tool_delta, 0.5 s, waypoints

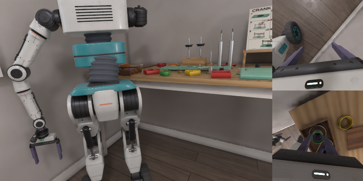R -259 87 1259, 0 100 0, 90 0 44, 55. L -597 628 807, 0 100 0, -98 0 -20, 128. Base. Camera 988, -2 26 97, 100 7 0

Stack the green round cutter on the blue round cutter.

R501501526500500500496 L500500500 B500500500
